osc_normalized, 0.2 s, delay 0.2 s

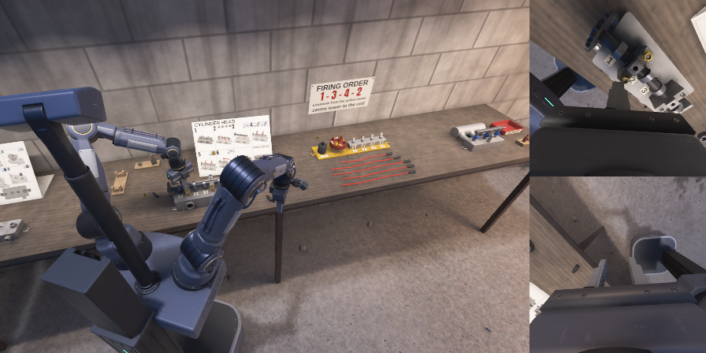R 381 -388 185, 0 0 -100, -100 -1 0, 40. L 409 81 146, 1 0 -100, 92 -40 0, 0. Base. Camera -348 -550 1037, 70 22 -68, 28 -96 -2

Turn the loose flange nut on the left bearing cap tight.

[0.004, 0.002, -0.001, 0.000, 0.000, 0.000, 0.28, 0.107, -0.088, -0.005, -0.001, 0.003, -0.001, 1.00, 0.000, 0.000, 0.000]
